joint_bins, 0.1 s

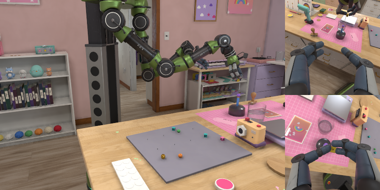R joints -20 41 79 -2 -87 122, 743 -77 195, 32 -50 -80, -46 -83 33, 4, tips 0 -11 129, 12 6 129, -12 13 131. L joints 13 2 130 71 -102 60, 538 137 226, 75 -43 -50, -50 -87 0, 44, tips 0 31 145, 12 -30 146, -12 -30 146. Torso joints 551. Base. Camera 635 -1369 467, -31 91 -28, 95 32 -2

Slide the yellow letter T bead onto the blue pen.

128 129 126 128 129 128 0 128 128 128 128 128 128 128 128 128 128 128 128 128 128 128 89 128 128 128 128 128 128 128 128 128 128 128 128 128
